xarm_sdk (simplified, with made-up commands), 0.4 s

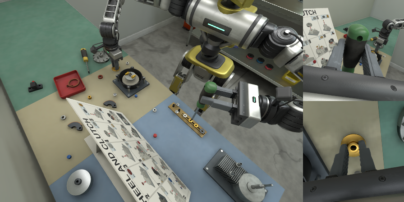R 378 -367 19, 0 0 -100, -19 -98 0, 20. L 455 131 281, 34 -94 -6, -94 -34 0, 31. Base. Camera 742 151 594, -46 -32 -83, -63 77 5
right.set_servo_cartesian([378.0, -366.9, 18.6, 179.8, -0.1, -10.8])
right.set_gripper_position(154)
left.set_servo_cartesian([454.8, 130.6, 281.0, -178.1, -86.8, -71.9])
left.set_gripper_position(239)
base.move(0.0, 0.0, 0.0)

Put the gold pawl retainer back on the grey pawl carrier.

right.set_servo_cartesian([378.3, -363.4, 71.6, 179.9, -0.1, -10.8])
right.set_gripper_position(116)
left.set_servo_cartesian([454.7, 130.6, 281.2, -178.0, -86.8, -72.0])
left.set_gripper_position(0)
base.move(0.1, 0.0, 0.0)
